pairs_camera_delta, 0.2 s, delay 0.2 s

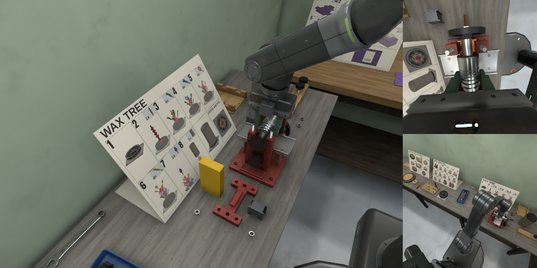R 187 -15 709, 5 72 69, 84 34 -42, 44. Camera 626, -5 -72 -69

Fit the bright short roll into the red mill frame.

position x=+1 y=+5 z=+5 rotation rx=+0.1 ry=+0.0 rz=+0.0 grip=-14
